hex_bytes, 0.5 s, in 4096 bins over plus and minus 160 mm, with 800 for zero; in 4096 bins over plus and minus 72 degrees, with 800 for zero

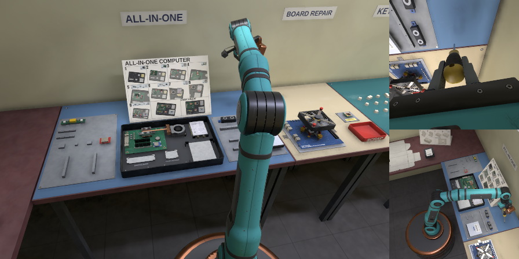R 269 576 1114, 27 96 11, -35 -1 94, 31. Camera 786, 2 65 76, 100 -3 0

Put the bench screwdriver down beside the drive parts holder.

8A9809A3C7FD7F87F4BF4
